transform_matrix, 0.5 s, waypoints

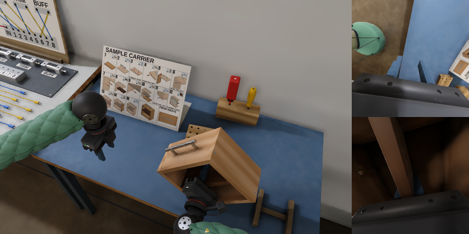R 787 -77 173, 100 2 -1, 1 -72 -70, 16. L 692 249 230, 0 0 -100, 100 0 0, 44. Base. Camera 359 -128 931, 60 24 -76, 37 -93 0
right matrix: 0.017 0.007 1.000 0.787 -0.695 -0.718 0.017 -0.077 0.718 -0.696 -0.007 0.173; gripper: 0.016
left matrix: 0.004 1.000 0.000 0.692 1.000 -0.004 0.003 0.249 0.003 0.000 -1.000 0.230; gripper: 0.044
base: 0.000 0.000 0.000

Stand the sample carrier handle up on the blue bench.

right matrix: 0.016 0.007 1.000 0.787 -0.930 -0.367 0.018 -0.077 0.367 -0.930 0.000 0.161; gripper: 0.000
left matrix: 0.004 1.000 -0.001 0.692 1.000 -0.004 0.004 0.249 0.004 -0.001 -1.000 0.230
